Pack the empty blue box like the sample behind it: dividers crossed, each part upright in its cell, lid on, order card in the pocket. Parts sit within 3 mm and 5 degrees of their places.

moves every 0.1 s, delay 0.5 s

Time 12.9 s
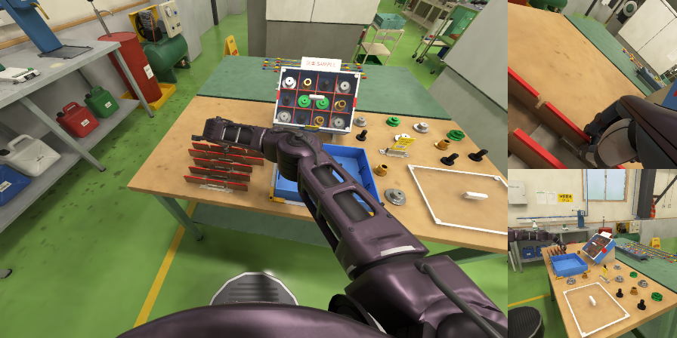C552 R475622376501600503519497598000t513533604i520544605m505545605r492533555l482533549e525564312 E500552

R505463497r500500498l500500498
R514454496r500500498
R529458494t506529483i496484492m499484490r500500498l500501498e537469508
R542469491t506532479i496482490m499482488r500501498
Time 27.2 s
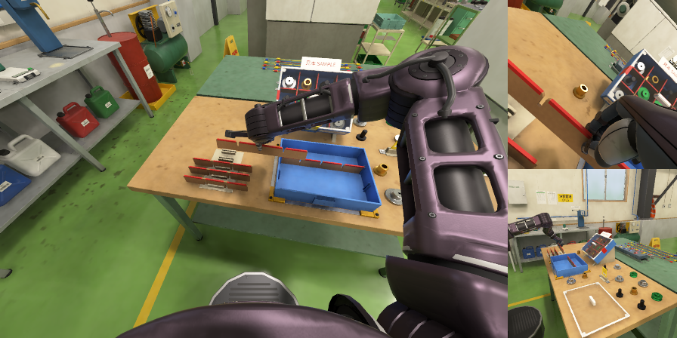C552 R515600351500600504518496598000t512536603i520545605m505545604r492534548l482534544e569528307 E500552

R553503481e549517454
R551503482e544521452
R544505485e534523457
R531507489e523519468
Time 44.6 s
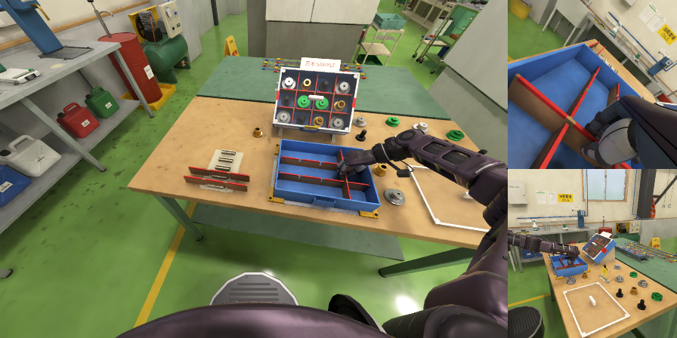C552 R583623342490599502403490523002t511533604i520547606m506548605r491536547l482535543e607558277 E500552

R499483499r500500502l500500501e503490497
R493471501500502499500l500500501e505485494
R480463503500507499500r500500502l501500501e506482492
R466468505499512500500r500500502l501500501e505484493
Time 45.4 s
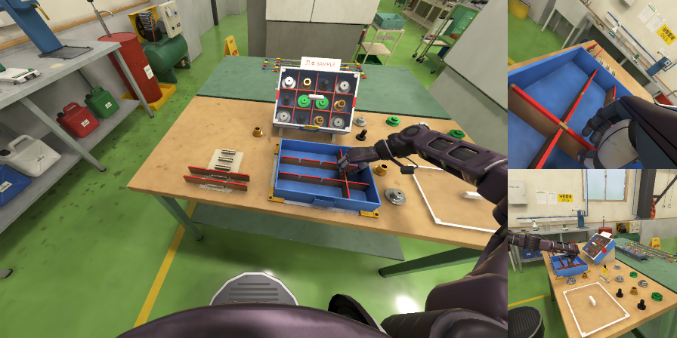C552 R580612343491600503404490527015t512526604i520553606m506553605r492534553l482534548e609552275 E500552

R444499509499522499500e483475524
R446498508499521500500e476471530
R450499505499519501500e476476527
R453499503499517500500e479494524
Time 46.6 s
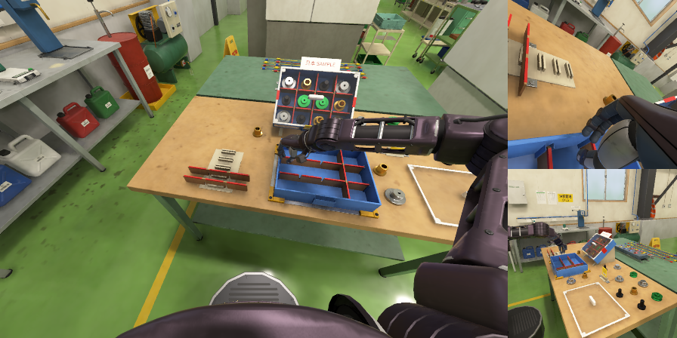C552 R523608350496600504448495585015t512526604i520553606m506553605r492534555l482533549e589542298 E500552

R444499490500521499500e425485517
R445499490500521499500e421478509
R448503491500520500500e424486502
R453507492500518500500e439509499
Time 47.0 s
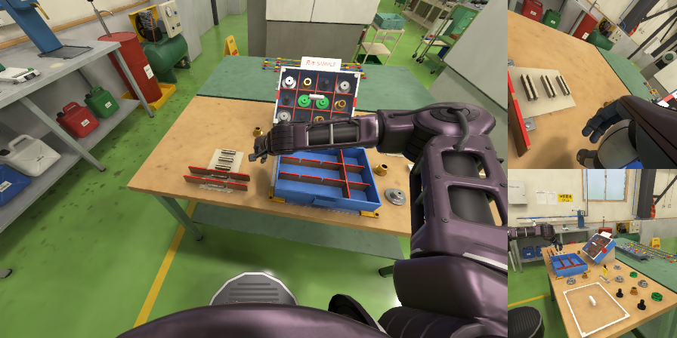C552 R502608349497600504475495597015t512526604i520553606m506553605r492534555l482533549e569544310 E500552

R467514494499512500500e460525499
R483519496499507500500e479525499
R495514499e493516500
R499506499e497505500
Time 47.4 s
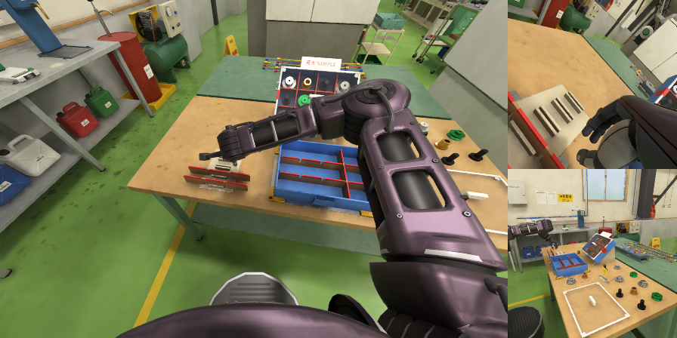C552 R481608346500600504503496600015t512526604i520553606m506553605r492534555l482533549e539538314 E500552

hold
hold
hold
R499506501
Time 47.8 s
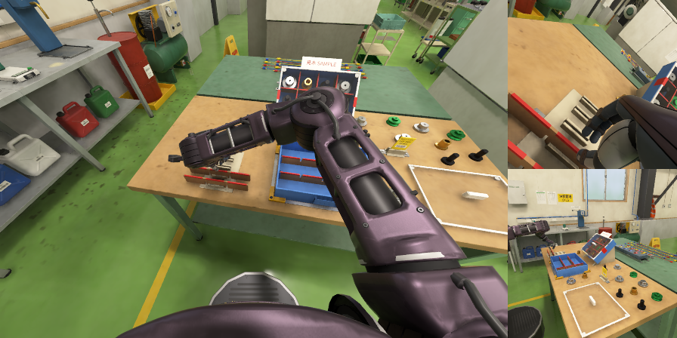C552 R469613344501600503519497598015t512526604i520553606m506553605r492534555l482533549e528545314 E500552

R499514502t500504500i500494500m500495500l501499501e500516501
R499519501
R500518500t500504500i500493500m500495500e500521500
R500511499t500504500i500493500m500495500
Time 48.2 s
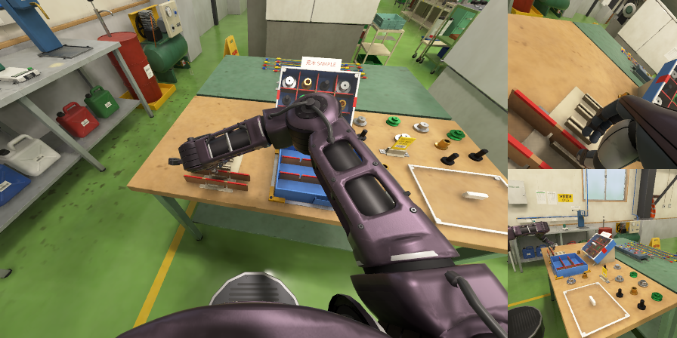C552 R469614344501600503519497598015t512526604i520553606m506553605r492534555l482533549e528546314 E500552

Rt500504500m500495500
Rt500504500i499497499m500495500
Rt501508497i498493497m499496497l500500499
Rt503525487i495485493m498488492r500500498l500500498
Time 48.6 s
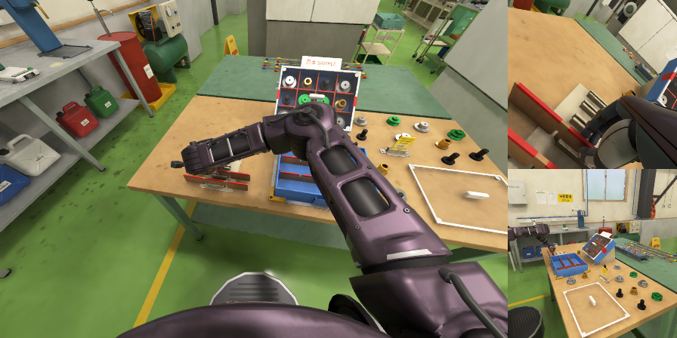C552 R469620345501600503519497598006t513529604i520547606m506548605r492534555l482533550e528552314 E500552

Rt506538474i493478488m498482487
Rt507540471i491478487m497481487r500500498l501500498
Rm496482488r500500498l501500498
Rt507538472i491477486m498481487r500500498
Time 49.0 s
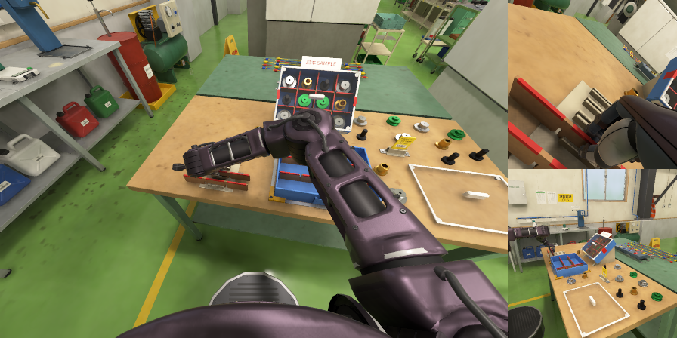C552 R469621345500600503519497598001t513531605i520544606m506545606r492534555l482533550e528553314 E500552

Rt507538473i492476486m498481487r500500498l500500498
R500498499r500500498l500500498
R500488498e500488501
R501475498r500500498l500501498e503479501
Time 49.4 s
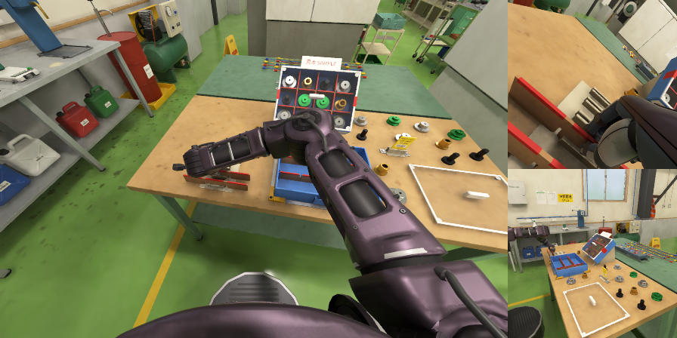C552 R469621345500600503519497598000t513534603i521544606m505544604r492534553l483533548e528553314 E500552

R507460499500496500500e513465501
R516453499500491500500e523453500
R530460500500486500500r500501498l500501499e536446496
R540471500500482500500e549456494
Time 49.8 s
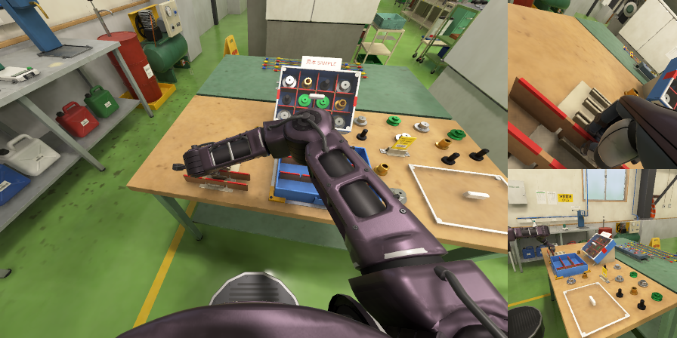C552 R469618345501600503519497598000t512534603i520544606m505544604r492534550l482533545e528551314 E500552

R545486499499480500500e559481494
R545493500499479500500
R545498500500478500500
R544498500500478500500r499501499l500501500
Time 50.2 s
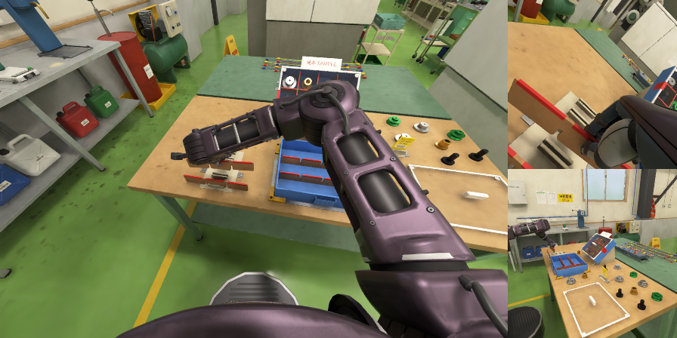C552 R475605345500600504508496600000t512534603i520543606m505544605r492534549l482534544e537536314 E500552

R543497499500479500500
R543497499500479500500e549494476
R543498500500479499500
R544498500500479499500e541497473
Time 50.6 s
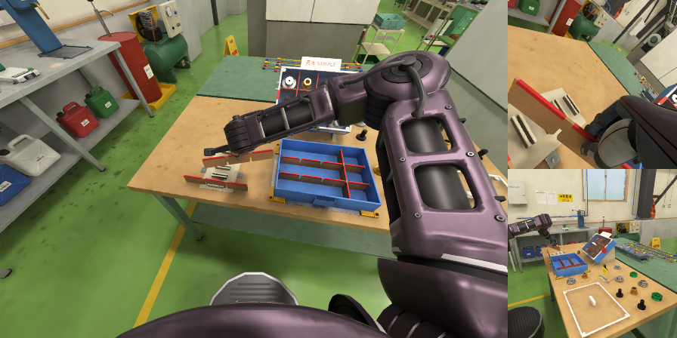C552 R495601345499600503476496597000t512534603i520543606m505544605r492535547l482534543e560530310 E500552

R544498500500479499500e541504472
R544498500500479500500e538510472
R544497500500478500500e533513473
R543497500500478500500e529518475
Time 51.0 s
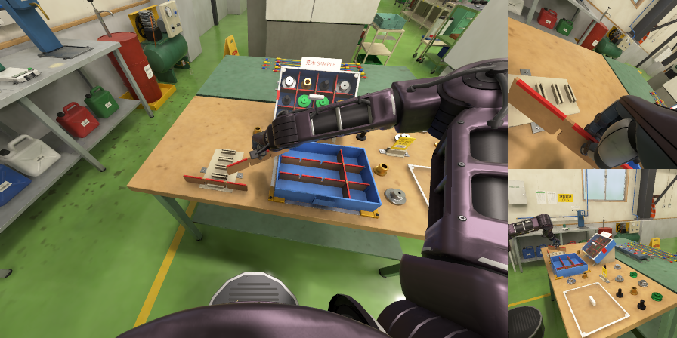C552 R510600345498600503452497588000t512534603i520543606m505544605r491536547l482535543e580529301 E500552

R543497500500478499500e525520477
R543498500500478499500
R543498500500478500500
R543498499500478500500
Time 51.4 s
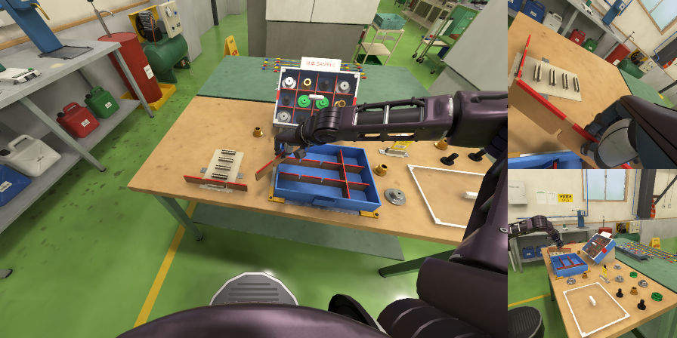C552 R528599345497600502429497571000t512534603i520543606m505544605r491536547l482535543e595532290 E500552

R542501499500478500500
R540506499500479500500
R529512500500484500500
R518516500500490499500e498507503
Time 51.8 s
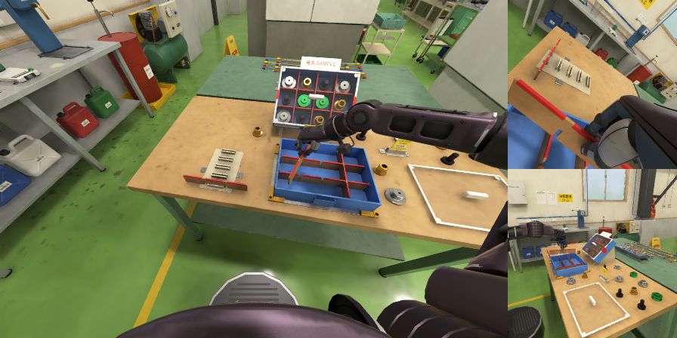C552 R548598346497600501410497544000t512534603i520543606m505544605r491536547l482535543e604540282 E500552

R507512500e498503503
Re499499501
hold
hold
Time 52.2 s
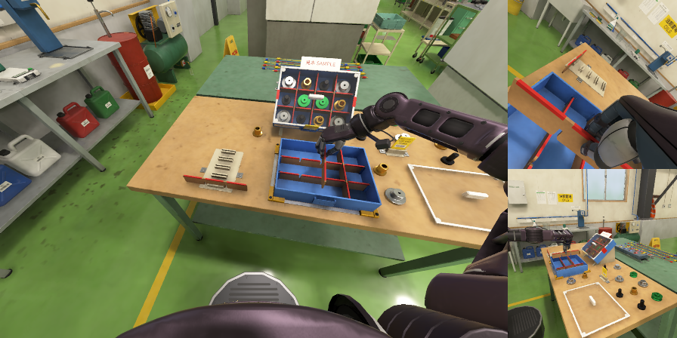C552 R561600345496600500403496523000t512534603i520543606m505544605r491536547l482535543e605546281 E500552

hold
R499501499500500503500
R500503499500501506500
R500504499499502507500
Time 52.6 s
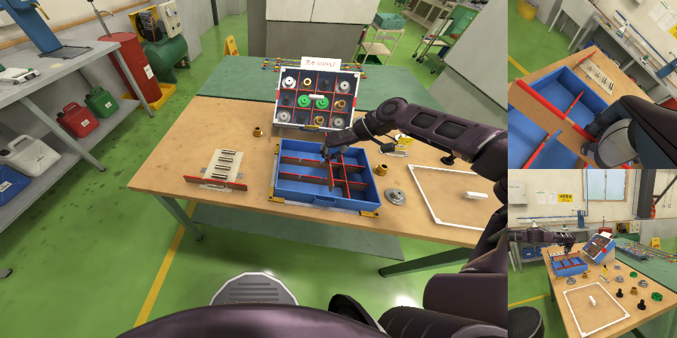C552 R563604345497600500402497519000t512534603i520543606m505544605r491536547l482535543e605547282 E500552

R500504499499502506500
R499502499500501504500t508537473i492475485r500501500
R499501499
R498503499
R498507499
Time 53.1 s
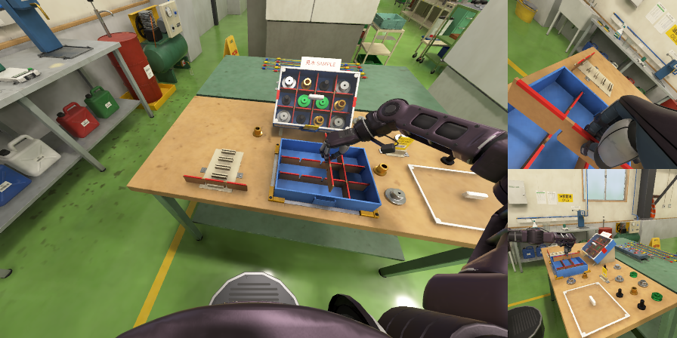C552 R563605345492600500402492520000t512534603i520543606m505544605r491536547l482535543e605548281 E500552

R499511500
R499513500
R499513499
R499512499
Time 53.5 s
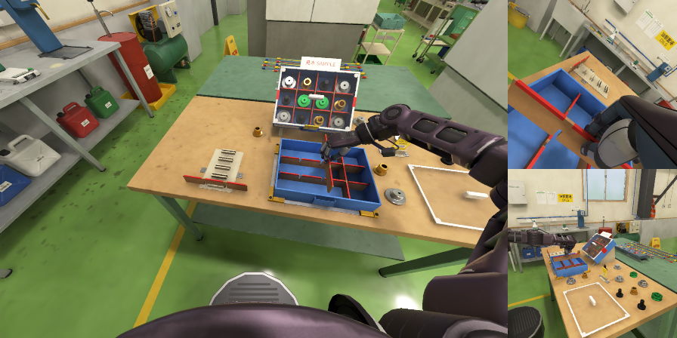C552 R563606345487599499403487521000t512534603i520543606m505544605r491536547l482535543e605550281 E500552

hold
R499502499
hold
hold
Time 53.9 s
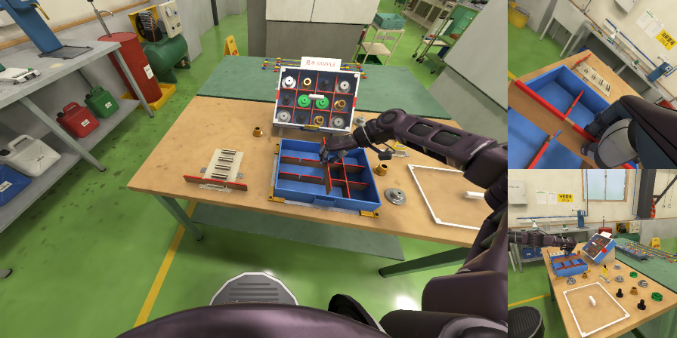C552 R563610345487599499403487521000t512534603i520543606m505544605r491536547l482535543e605552282 E500552

hold
R500503499500502501500
R500507499500503501500
R500512500
R499515500
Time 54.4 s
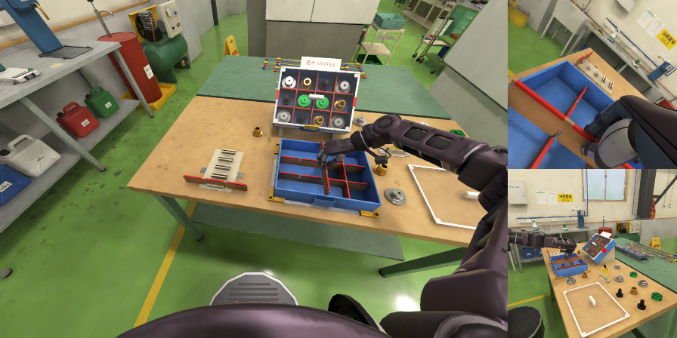C552 R563613345487599499403487521000t512534603i520543606m505544605r491536547l482535543e605553282 E500552

R498515499
R499512499t506530483i494481490m499485491
R499508499t502511496i498493497m500494497
R499505499t500499500i500501500m500501500
R499503499t500497500i500503500m500503500
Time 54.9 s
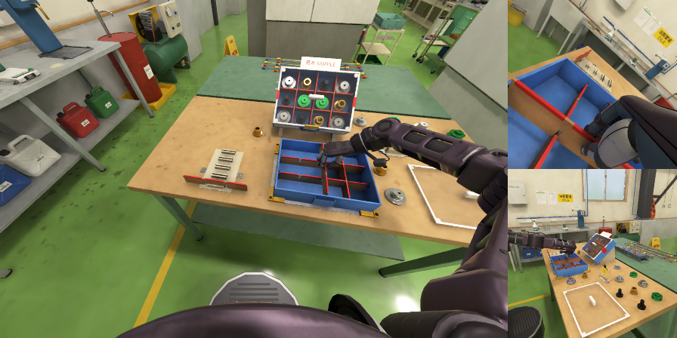C552 R563616345486599500404486524000t512534603i520543606m505544605r491536547l482535543e604555282 E500552

Rt500496500i500505500m500505500
Rt500493500i501510500m500507500r500498502l500499503
Rt501495501i499507500m500505500r500499502
Rt501498501r500498505l500499503
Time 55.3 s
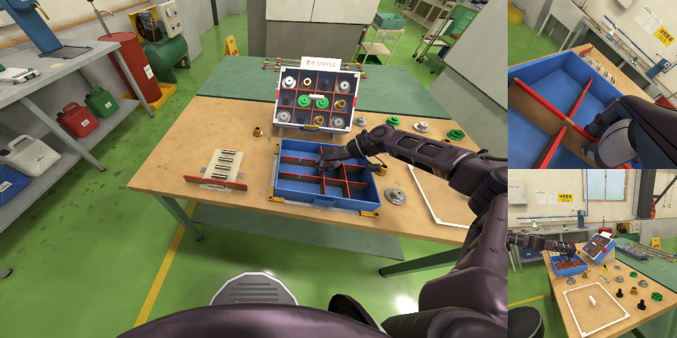C552 R563621345486599500404486524000t512533604i521544606m505545605r491536547l482535543e604557282 E500552

Ri499500499
Rl501498503
Rr500500502
Rl501499502
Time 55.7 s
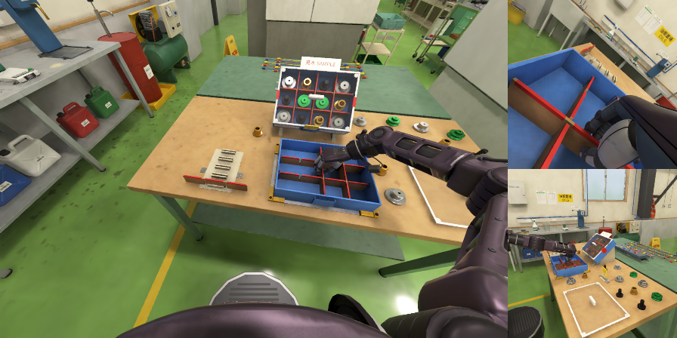C552 R563622345486599500404486524012t512527604i521552606m505551605r491535548l481535545e604557282 E500552

Rr500500502
Rl500500501
R499493499e501493499
R499482499r500500501
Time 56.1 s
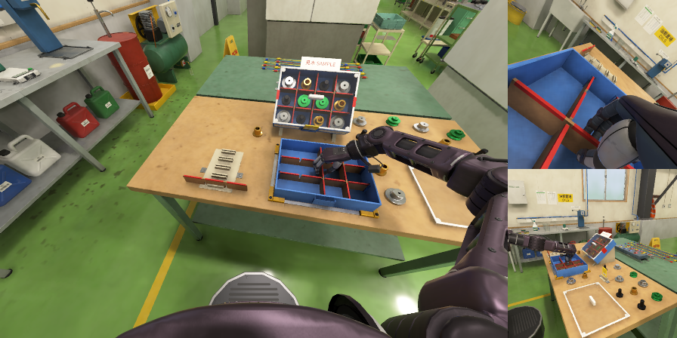C552 R563622345486599500404486524014t513526605i520553605m505553605r491534553l482533548e604557282 E500552

R493468500500502500500
R484458501500506500500
R472461501499512499500
R461473502499517499500e500480499
R455488503499519499500e496481505
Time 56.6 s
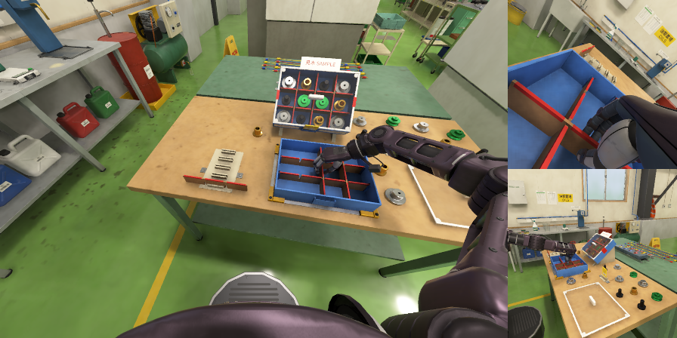C552 R563619345486599500404486524014t513526605i520553605m505553605r491534555l482532550e604555282 E500552

R453497503499520499500e489480514
R453502503499520499500e485478517
R454503502499520499500e479477522
R456503501499519499500e474474524
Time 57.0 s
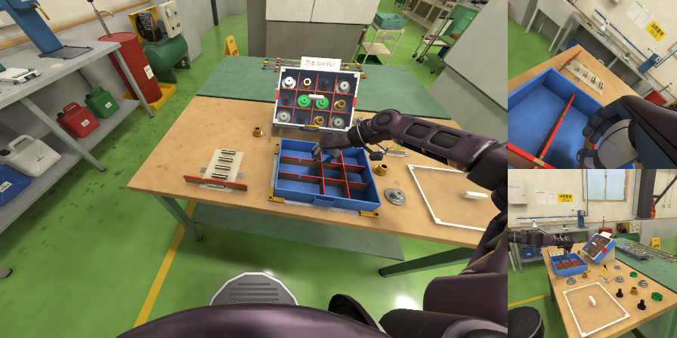C552 R554605346487599501408488537014t513526605i520553605m505553605r491534555l482532550e605548281 E500552

R459502499499517499500e474482523
R462503497499516499500
R461503497500518500500
R458502497500520500500
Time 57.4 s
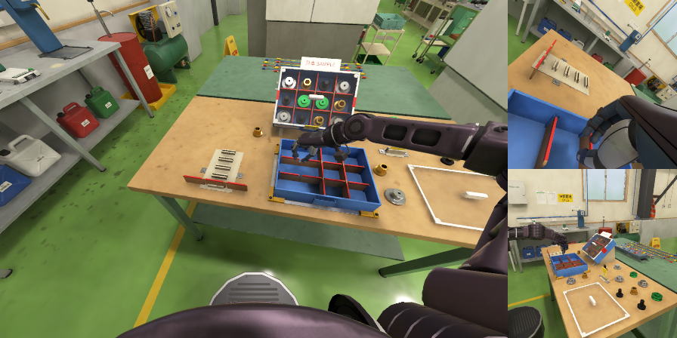C552 R536605348490599503421490560014t513526605i520553605m505553605r491534555l482532550e600539287 E500552

R455502496500521499500
R454502494500521499500
R453503491500522499500e456511527
R454503489500521499500e449507526
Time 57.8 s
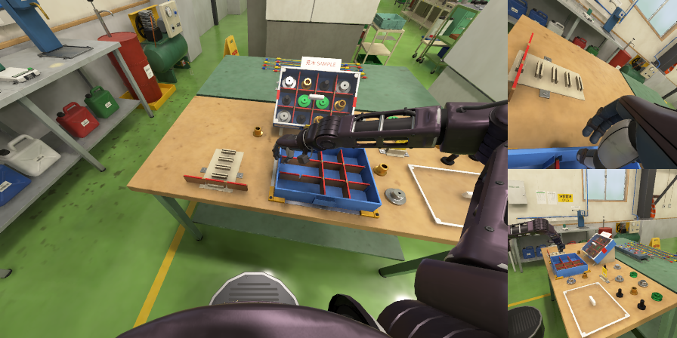C552 R521607347492600503436493577014t513526605i520553605m505553605r491534555l482532550e591536296 E500552

R455503487500520499500e443501523
R454503486499521499500e440495519
R455504486499521499500e433491514
R456503485499520498500e431487508
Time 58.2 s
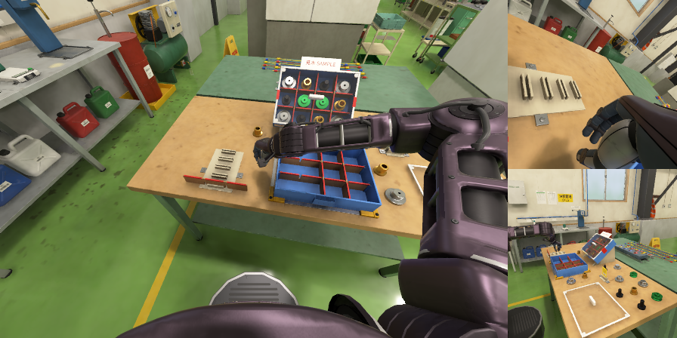C552 R503608345495600504461494592014t513526605i520553605m505553605r491534555l482532550e577543306 E500552

R456505485499520498500e430489502
R458507485499519499500e436497497
R466509488500516499500e447501494
R476509491500511499500e463504494
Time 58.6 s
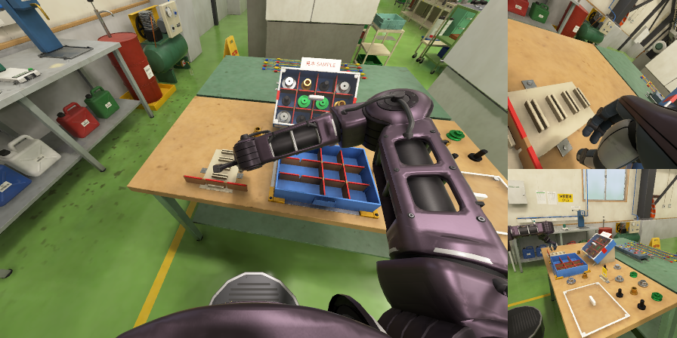C552 R484610339498600504491495599014t513526605i520553605m505553605r491534555l482532550e554542314 E500552

R488507495e479503496
hold
hold
hold
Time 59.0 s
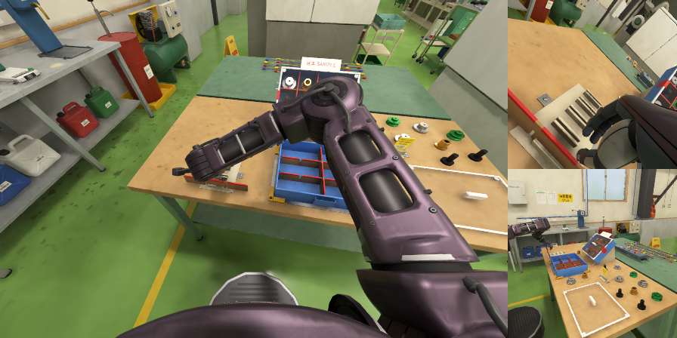C552 R470612335500600504513496599014t513526605i520553605m505553605r491534555l482532550e529540314 E500552

hold
hold
R500507500500501500500
R500515502t500505500i500497500m500495500
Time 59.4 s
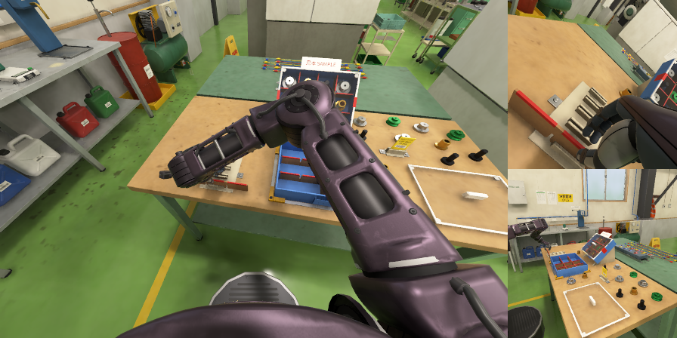C552 R467614334501600503517496598014t513526605i520553605m505553605r491534555l482532550e523540313 E500552

R500519501e501520502
R500518500t500505500i500496500m500495500e500517501
R501511500t500505500i500496500m500495500e502512501
R500505499t500505500i500496500m500495500e501504500
Rt500502500i500496501m500499500
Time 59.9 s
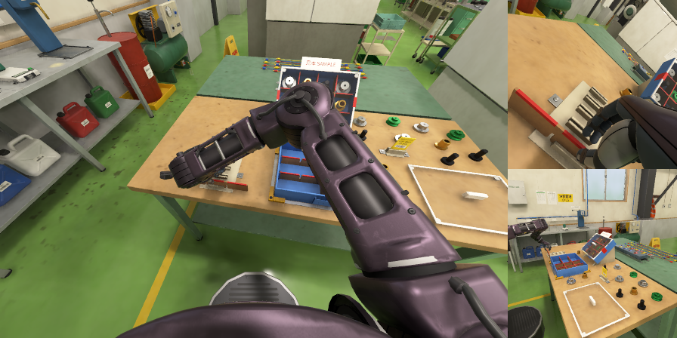C552 R467618334501600503518496598010t513528605i520551605m505550605r491534555l482532550e523543313 E500552

Rt500500499i500496500m500501499
Rt501511496i499496498m499494497
Rt503529486i497489494m499486492r500500498l501501498
Rt506541474i495482490m498480488
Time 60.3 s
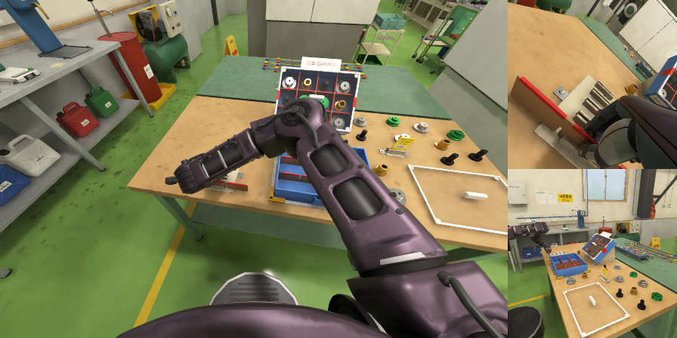C552 R467622335501600503518497598002t513532605i520547605m505546606r491534555l482532550e523548313 E500552

Rt508542469i495479488m499478485r500500497
Rl500500498
Rt507541470r500500498
R499498499r500500498l500500498
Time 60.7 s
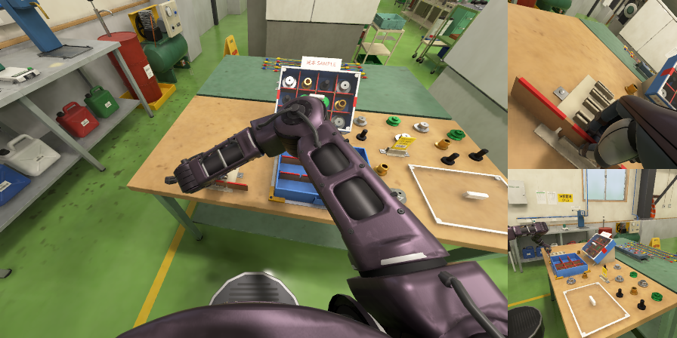C552 R467621334501600503518497598000t512535604i520546605m503545605r491534554l482533549e523547313 E500552

R499488499r500500498l501501498
R501476499e505480500
R508461501500496500500r500500498l500501498e517469501
R516454502500491500500
